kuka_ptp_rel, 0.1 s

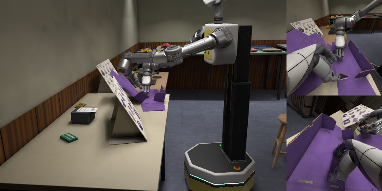R joints 38 37 -54 105 63 -58 -17, 574 -61 798, 1 1 -100, 23 97 1, 76, tips 11 5 134, 25 96 135, 6 97 135, -11 98 131. L joints 68 38 -63 64 124 -79 -39, 643 117 920, -52 -10 -85, -18 98 0, 45, tips 13 -19 134, 25 -80 136, 7 -81 135, -11 -82 131. Torso joints 749. Base. Camera 695 1998 1385, -4 -96 -28, -100 5 -3

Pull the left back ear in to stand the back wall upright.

R: GRIP(60.9)
L: PTP_REL {A1 -0.89, A2 -0.44, A3 -0.07, A4 -0.12, A5 -0.36, A6 0.31, A7 -0.21}
L: GRIP(44.2)
